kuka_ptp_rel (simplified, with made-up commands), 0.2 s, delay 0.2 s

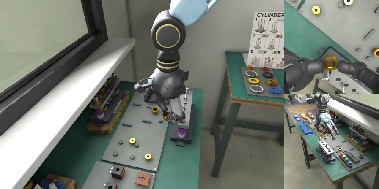R joints 2 45 11 98 -12 38 60, 755 73 131, 0 0 -100, 72 -69 0, 21, tips 0 -25 158, 30 106 171, 0 20 160, -30 96 176. Torso joints 566. Camera 611 511 561, 37 -71 -60, -90 -42 -7

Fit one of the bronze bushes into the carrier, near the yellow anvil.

PTP_REL {A1 2.85, A2 -0.97, A3 2.38, A4 2.49, A5 -2.43, A6 -0.65, A7 -9.01}
GRIP(6.5)
SET_index({index_x 0.0, index_y 1.6, index_z -1.4})
